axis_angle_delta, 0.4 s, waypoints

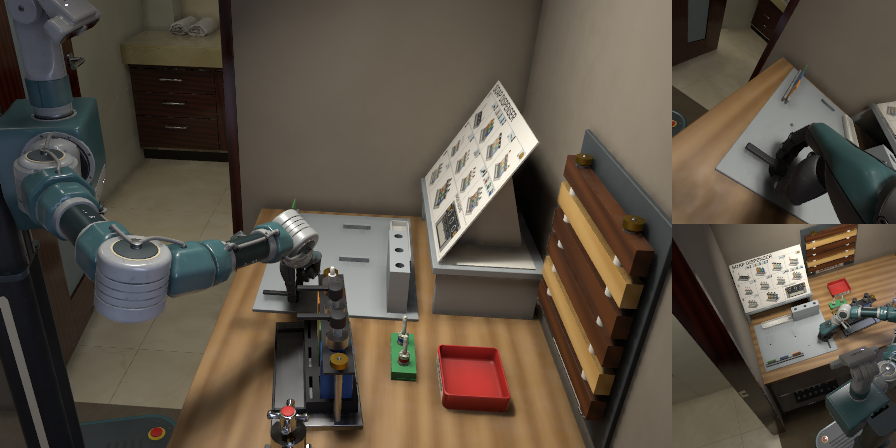R 488 -164 29, 1 0 -100, 26 97 1, 22, tips 15 29 124, 24 66 125, 6 65 125, -10 40 66, -22 39 59. Base. Camera 357 -1204 750, 18 86 -47, 98 -19 2

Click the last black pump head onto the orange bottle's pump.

position: 0.0 0.0 0.0; rotation: -0.57 -0.07 0.82 0.7; gripper: 0.3; thumb: 0.2 1.8 -0.6; index: -0.1 -1.2 -0.3; middle: 0.0 -1.1 -0.3; ring: 0.0 0.0 -0.2; little: 0.0 0.0 -0.2
base: 0.0 0.0 0.1
